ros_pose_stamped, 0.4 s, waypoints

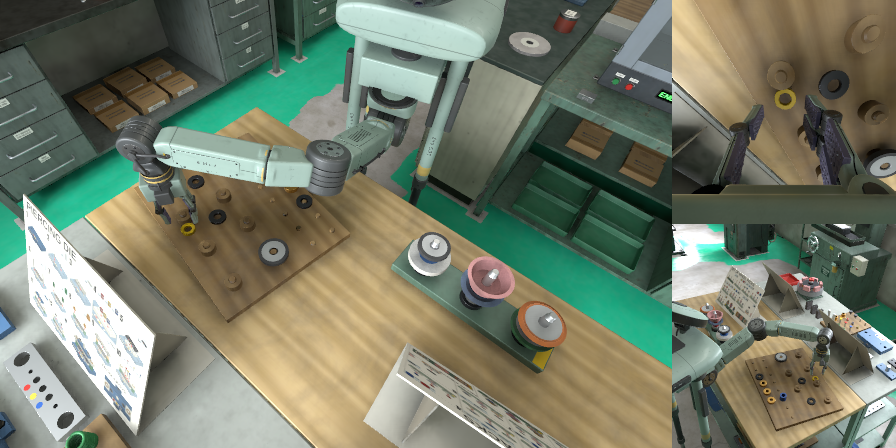R 699 -383 90, 0 0 -100, -61 79 0, 52. Base. Camera 1059 138 835, -54 -17 -82, -37 93 5
pose: {position: {x: 0.6990, y: -0.3834, z: 0.0902}, orientation: {x: -0.321, y: 0.947, z: -0.001, w: 0.001}}
gripper: {position: 0.0517}
base: {forward: 0.0000, left: 0.0000, turn_left: 0.000}

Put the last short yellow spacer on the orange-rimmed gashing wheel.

pose: {position: {x: 0.6981, y: -0.3821, z: 0.0409}, orientation: {x: -0.316, y: 0.949, z: -0.001, w: 0.001}}
base: {forward: -0.0001, left: -0.0001, turn_left: 0.000}
